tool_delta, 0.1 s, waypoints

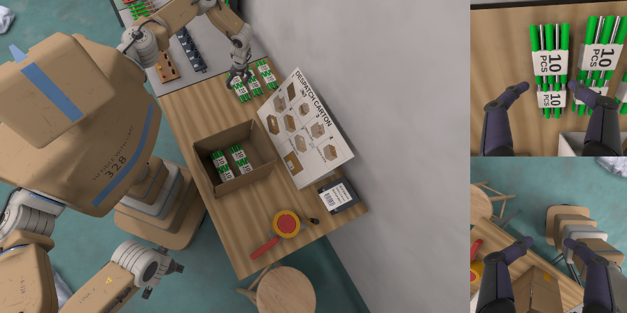R -181 895 -12, -8 100 3, -93 -9 35, 49, tips 0 -33 146, 0 32 147. L 59 1099 791, 0 100 0, 90 0 43, 63, tips 0 40 146, 0 -40 146. Base. Camera 1133, 4 94 35, 100 -4 0

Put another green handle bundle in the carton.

R500500500500500500499t500501500i500500500 L500495513499500501499t500500500i500500500 B500500499
